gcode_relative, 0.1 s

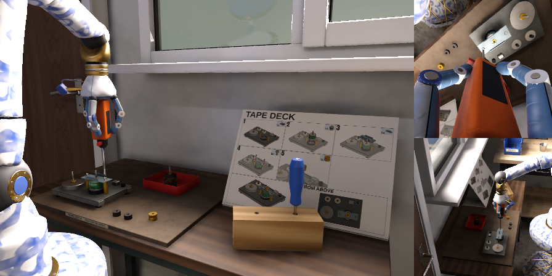R 337 289 225, 0 0 -100, 68 74 0, 41, tips 0 -26 146, 27 16 146, -25 14 146. Base. Camera 45 -561 377, 60 77 -20, 79 -62 -1

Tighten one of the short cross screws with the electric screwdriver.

G91 G1 X0.0 Y-0.2 Z-3.5 A0.0 B0.0 C0.0 S25.8
